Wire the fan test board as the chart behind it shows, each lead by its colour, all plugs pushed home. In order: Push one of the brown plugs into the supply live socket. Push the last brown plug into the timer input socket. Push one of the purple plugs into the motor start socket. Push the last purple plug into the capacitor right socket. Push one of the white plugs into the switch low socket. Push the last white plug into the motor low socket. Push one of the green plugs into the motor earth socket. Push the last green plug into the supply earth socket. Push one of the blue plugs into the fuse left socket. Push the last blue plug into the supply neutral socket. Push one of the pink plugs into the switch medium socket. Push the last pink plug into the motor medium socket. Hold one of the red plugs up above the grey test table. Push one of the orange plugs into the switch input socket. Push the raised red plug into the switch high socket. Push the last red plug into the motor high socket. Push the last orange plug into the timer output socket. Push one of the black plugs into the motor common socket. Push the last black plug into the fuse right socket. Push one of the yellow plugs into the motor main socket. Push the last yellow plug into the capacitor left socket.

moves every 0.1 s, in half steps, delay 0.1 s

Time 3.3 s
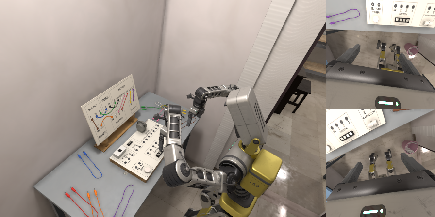C539 R576714483500600500564500577110e636675520 L532701422500600500564500577110e534659351

hold
R500494500 L500494500
R500480500e500482500 L500480500e500482500
R500464500e500464500 L500466500e500464500
R500460500e500456500 L500460500e499456498
R500468500e500466500 L500468500e499466498
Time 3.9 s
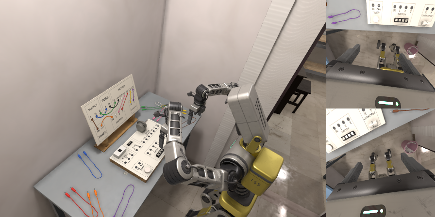C539 R576707483500600500564500577110e636669520 L532693422500600500564500577110e534652351

R500484500e500482500 L500484500e498482501
R500496500 L500496500
hold
hold
hold
hold
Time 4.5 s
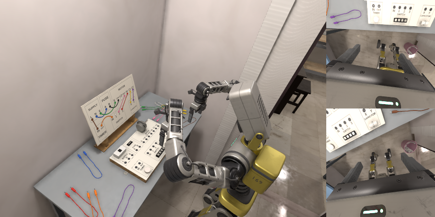C539 R576706483500600500564500577110e636666520 L532692422500600500564500577110e534650351

L500504500501502497500
L497510499503508494500
L495518498509514491500
L495526498515520485500
L495534496519524481500
L493540495524528481500
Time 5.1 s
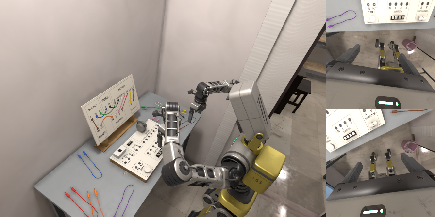C539 R576706483500600500564500577110e636666520 L531698421512599509573485567110e531658346

L491546491528530480500
L490550490534532482500
L490550485539530484500
L487552480544528488500
L484554474546526493500
